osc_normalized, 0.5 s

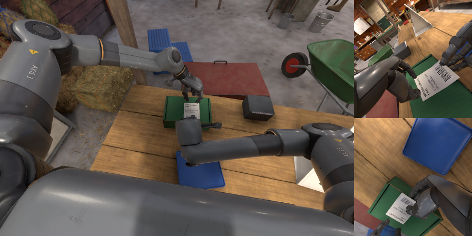R 426 -12 102, 91 3 -41, -41 -3 -91, 23, tips 17 27 123, 25 67 124, 6 67 124, -13 40 66. L 540 0 116, -7 0 -100, -9 100 0, 17, tips 17 -23 123, 26 -69 125, 6 -43 75, -13 -40 67. Base. Head 9 59. Camera 117 10 634, 51 8 -86, 15 -99 0

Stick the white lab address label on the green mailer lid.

[0.031, 0.005, 0.044, 0.000, 0.000, 0.000, 0.51, 0.000, 0.000, 0.000, 0.000, 0.000, 0.000, 0.000, 0.000, 0.000, 0.000, 0.000, 0.000, 0.000, 0.000, 0.000, 0.000, 0.000, 0.000, 0.64, 0.000, 0.000, 0.000, 0.000, 0.000, 0.000, 0.000, 0.000, 0.000, 0.000, 0.000, 0.000, 0.000, 0.000, 0.000, 0.000, 0.000]
